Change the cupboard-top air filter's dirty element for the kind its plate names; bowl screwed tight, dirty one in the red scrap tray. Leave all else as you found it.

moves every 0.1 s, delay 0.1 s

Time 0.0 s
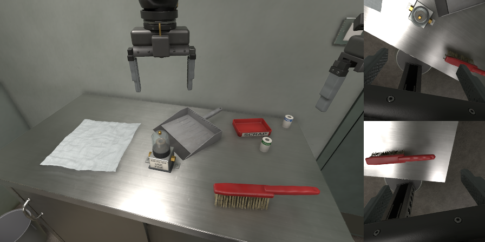C536 R584542327500600500600500509110e611472268 L490542348500600500600500509110e458481289

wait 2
R501499500501500500500
R502497500502500501500
R504494500503500501500
R506492500505501501500
R508489500507501502500
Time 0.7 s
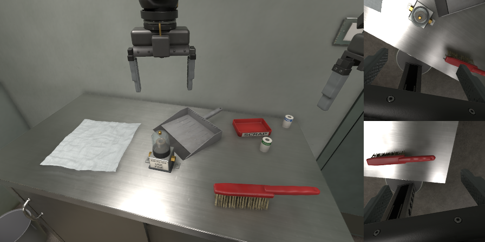C536 R585541327499600502600501509110e612473267 L490542348500600500600500509110e458481289

R509488500508501503500e511501480
R510486500509501503500
R511484500510501503500
R512481499512501504500e517506472
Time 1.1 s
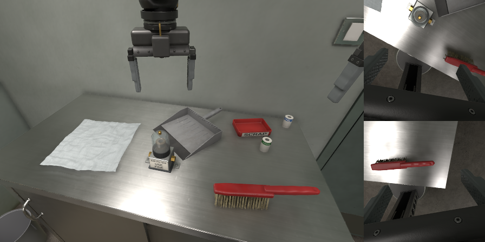C536 R589536327496599514600503507110e618474257 L490542348500600500600500509110e458481289

R514479499513500504500e518508469
R515478498515500505500e520510466
R515477498516501505500e521514467
R515476497517501506500e523517466
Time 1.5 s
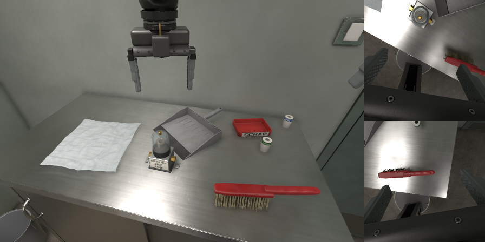C536 R594528327490594532599508508110e626478245 L490542348500600500600500509110e458481289

R515474497518500506500e523521466
R515473497519500507500e524525466
R514473496519500507500e524529468
R514473494520500508500e525533470
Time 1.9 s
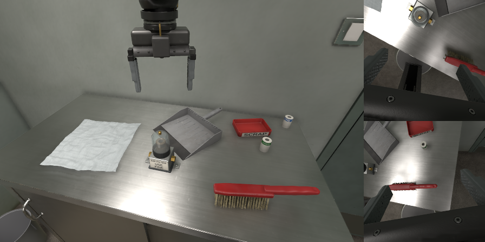C536 R600518326482583554598515510110e635487232 L490542348500600500600500509110e458481289

R515475494519500509500e526537473
R517478494518500512500e526542477
R519486495515501514500e527546484
R520496497512501516500e527551491
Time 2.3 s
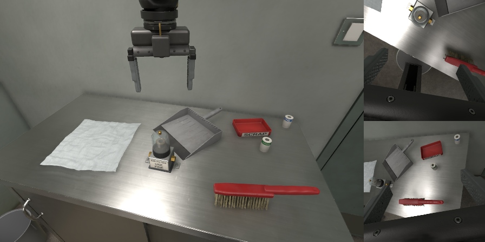C536 R607508324472563572596525515110e645503223 L490542348500600500600500509110e459481289

R519507502508501518500e527554500
R516518507503499521500e525556510
R509527513498497522500e522554521
R500534519495494521500e519553531
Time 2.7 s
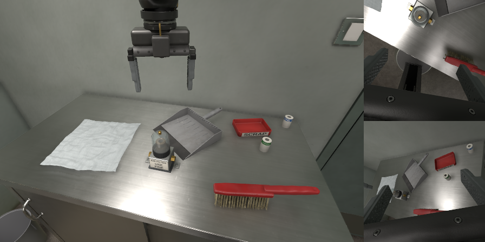C536 R614512325458548577586547518110e655524226 L490542348500600500600500509110e458481289

R489536523493492520500e514548540
R478534526491490518500e510542546
R466531526490488515500e505534552
R457526526490487511500
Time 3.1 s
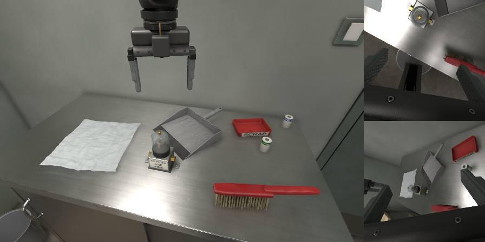C536 R608525334437541566568570521110e659541243 L490542348500600500600500509110e458481289

R449520525490486508500e494518560
R442517524490484505500e489508563 Le498498501
R436515523490483501500e484497564
R433516521491484497500e478489563
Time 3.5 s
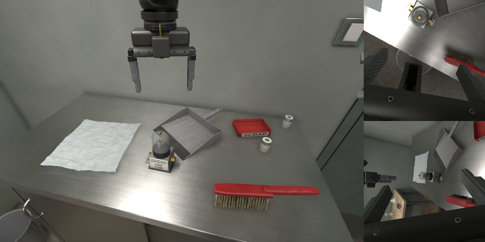C536 R592533342423541550557579523110e657546261 L490542348500600500600500509110e458481289

R433519519491485493500e474482561
R435522517492485489500e469475559
R439525515493486486500e465469554
R445528513494488484500e462467548
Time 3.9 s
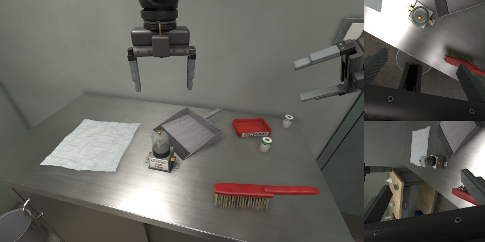C536 R563541351419554524559576526110e644536290 L490542348500600500600500509110e458481289

R451530511495490482500e460466542
R458530509496491481500e458464536
R466528507497492480500e458464530
R474525507499494480500e458463524
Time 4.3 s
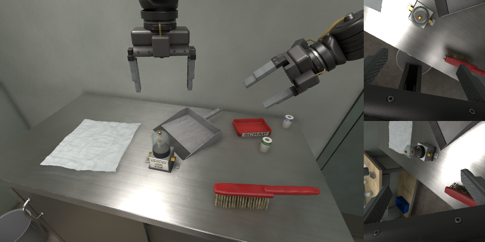C536 R545552355432573509572562531110e628522305 L490542348500600500600500509110e459481289

R482523507500495480500e459464518
R488520507501496480500e460465513
R494516508502497481500e461467509
R499512508503498481500e463469506
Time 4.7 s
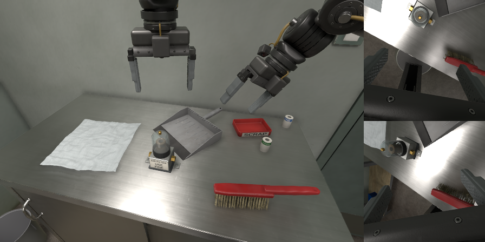C536 R538561357451587505582544535110e616512310 L490542348500600500600500509110e459481289

R503509508503499482500e466472503
R505506508503500484500e468474501
R506503508503500485500e471477499
R507501508503500487500e474480498
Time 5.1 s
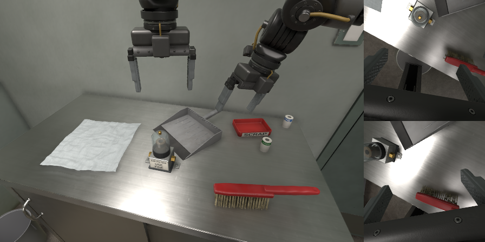C536 R539565361475597508590520538110e600499311 L490542348500600500600500509110e459481289

R508499507503501489500e478483497
R508499506503501491500e482486497
R507498505503501492500e485489497
R505498503502500494500e489492498
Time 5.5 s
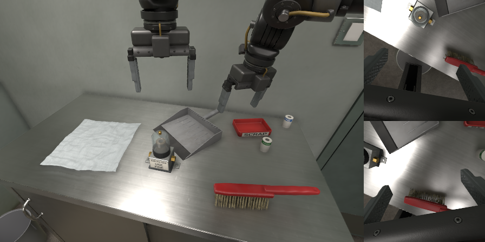C536 R542565364489599512592505538110e592493310 L490542348500600500600500509110e459481289

R503498502502500496500
hold
hold
hold
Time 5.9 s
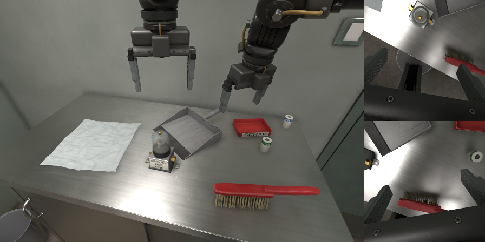C536 R543564365494599514593500538110e591492310 L490542348500600500600500509110e459481289

L499503501500502500472
L498508502500505500500
L496516504500509500500
L495522507500513500500
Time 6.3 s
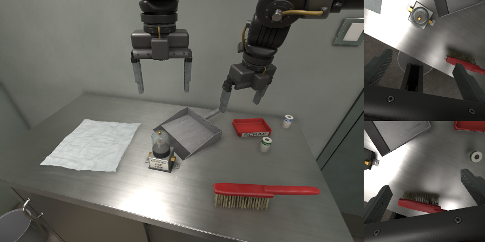C536 R543564365494599514593500538110e590492310 L489544348500600500600500505090e458482290

L493528509500517500500
L493531510500518500500
L493532510500519500500
L493532510500519500500
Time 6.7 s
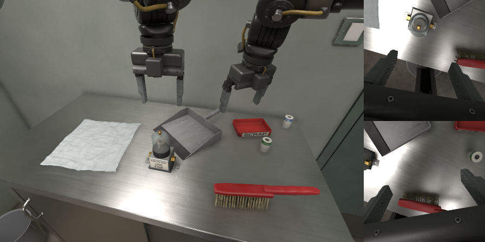C536 R543564365494599514593500538110e591492310 L487557352500600500598500479082e451486296

L493532510500519500500
L493531509500519499500
L493530509500518499500
L494526508500516500500
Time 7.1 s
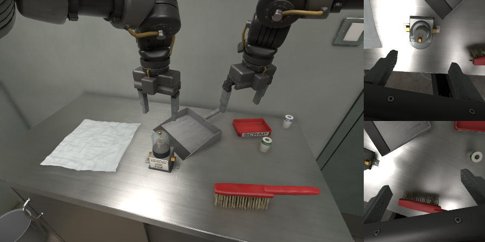C536 R543564365494599514593500538110e591492310 L484569356500600499589499455082e446491302

L496520506501512500500
L498513504501508500500
L499505502
L499502500
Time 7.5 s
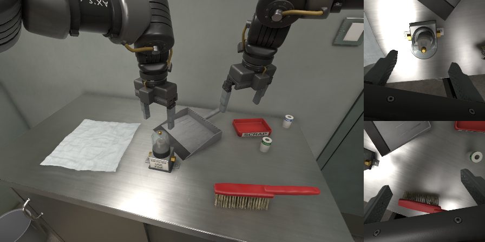C536 R543564365494599514593500538110e591492310 L483575358500600500583500444082e445494304

hold
hold
hold
L500502500500502500494
L500505500500504500500
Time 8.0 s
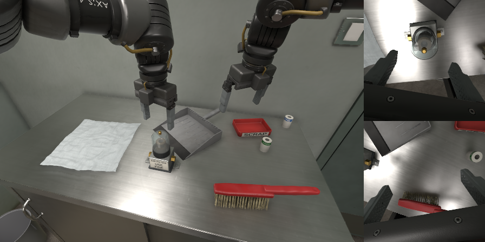C536 R543564365494599514593500538110e591492310 L483575358500600500583500444081e445494304

L499511501499508500500
L499516501500512500500
L500522501500516500500
L500524500500517500500
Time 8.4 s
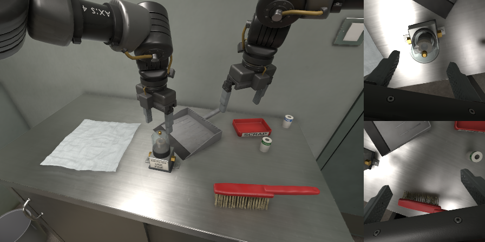C536 R543564365494599514593500538110e591492310 L482581358500600500574500433076e445496306

L500526500500518500500e497514510
L500526500500518500500e496516511
L500524500500516500500e496515510
L499522500500514500500e497514508
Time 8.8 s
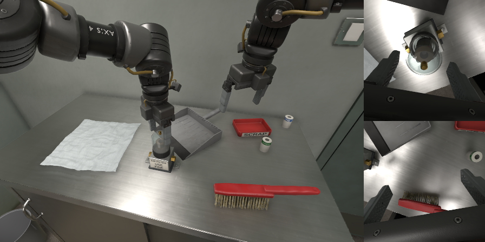C536 R543564365494599514593500538110e591492310 L483591359500600500556500417076e444502309

L500516500500511500500e497511506
L500510500500511500500e498509505
L500504500500525500500e500501501
L500502499500543500500e501499499
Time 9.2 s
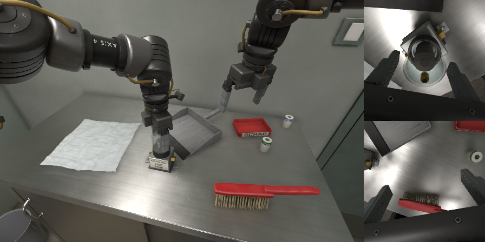C536 R543564365494599514593500538110e591492310 L482596359500600499538499407076e443505311

L500500499501555500500e501498499
L500499499501557500500e499501501
L500499500500558500500
L500500500500558500500e501500500
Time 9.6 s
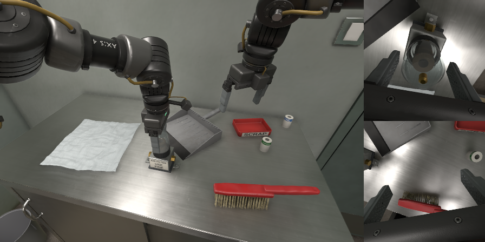C536 R543564365494599514593500538110e591492310 L482596358500600500465500406076e443504311

L500500500500559500500e501500500
L500500500500558500500e499501501
L500500500500558500500e500499500
L500500500500558500500e499500500
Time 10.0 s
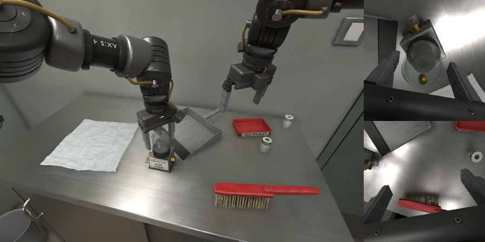C536 R543564365494599514593500538110e591492310 L482596359500600500409500458076e443504311

L500500500500558500500e499501500
L500499500500558500500
L500500500500558500500e499499499
L500499500500558500500e498500500
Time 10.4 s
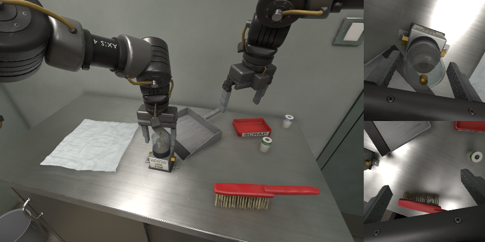C536 R543564365494599514593500538110e591492310 L483596358500600500403500525076e443504311

L500500500500557500500e497502501
L499500500500558500500e499500500
L500500499500558500500e499500500
L500500500500558500500
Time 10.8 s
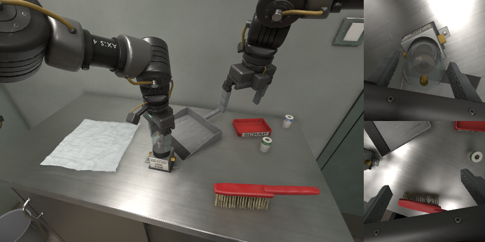C536 R543564365494599514593500538110e591492310 L482596358500600500457500590076e443504311

L500500500500558500500e500499499
L500500500500558500500e499501501
L500500500500558500500e497502501
L499500500500558500500
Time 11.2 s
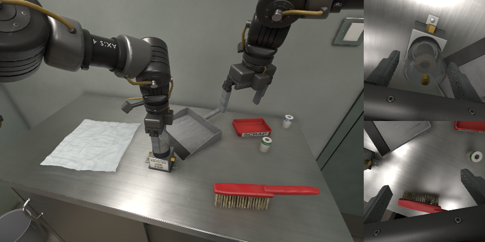C536 R543564365494599514593500538110e591492310 L483596359500600500532500595076e443504311

L500500499500558500500e504495496
L500499499500555500500
L500499499500537500500
L500499500
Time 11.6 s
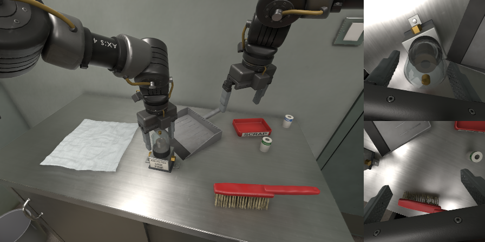C536 R543564365494599514593500538110e590492310 L482595358500600500585500553076e445502309

hold
hold
hold
L500505500500500500494
L500510501500500500478
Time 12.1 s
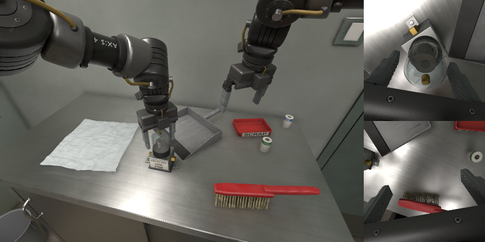C536 R543564365494599514593500538110e591492310 L482596358500600500586500550076e445502309

L500509501
L499505500500499501500
hold
L499505500500497501494
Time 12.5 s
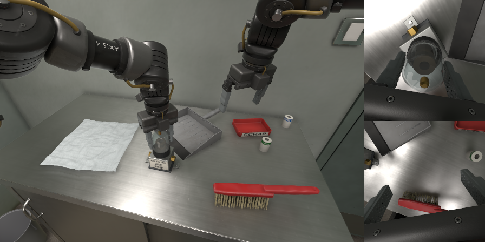C536 R543564365494599514593500538110e590492310 L483597359500600500586500550059e445503310

L499505500500485500500
L499505500500470500500
L499505500500455500500
L499504500500445500500
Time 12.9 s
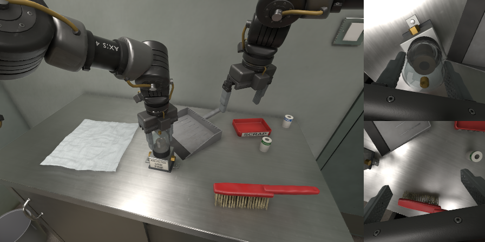C536 R543564365494599514593500538110e590492310 L483597359500600500573500569059e444504311

L499504500500440500500
L499504500500439500500
L499504500500440500500
L499504500500440500500
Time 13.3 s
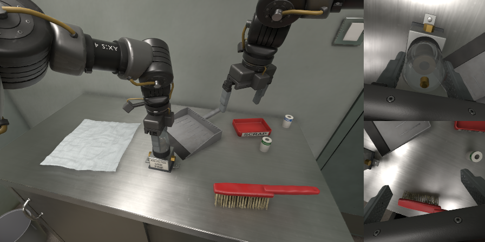C536 R543564365494599514593500538110e590492310 L483597359500600500505500600059e441509314

L499503500500440500500
L499503500500441500500
L499503500500441500500e496507503
L499503500500440500500e498502501
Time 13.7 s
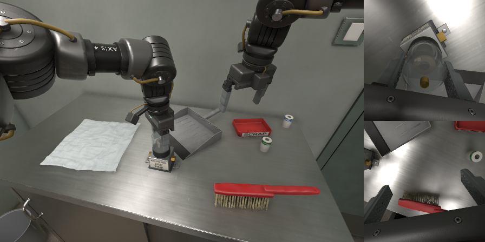C536 R543564365494599514593500538110e590492310 L483597359500600500433500574059e440513316

L499503500500440500500e498502501
L499503500500440500500e497503501
L499502500500440500500e498501500
L499502500500440500500e498501500
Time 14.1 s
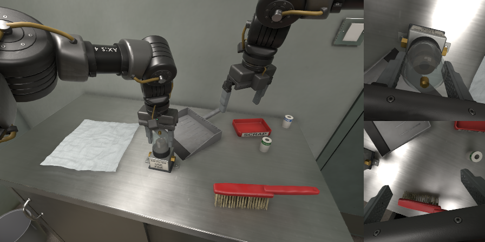C536 R543564365494599514593500538110e590492310 L483597359500600500401500514059e440514316

L499502500500440500500e498500500
L499502500500440500500e497501500
L499502500500440500500e498500500
L499501500500441500500e498499499
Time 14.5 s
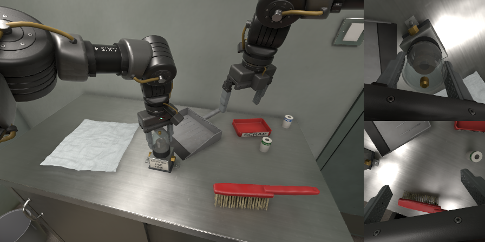C536 R543564365494599514593500538110e590492310 L483597359500600500426500433059e440513316

L499501500501440500500e498500500
L499501500501441500500e498500500
L499501500500440500500e499500500
L499501500500440500500e499500500
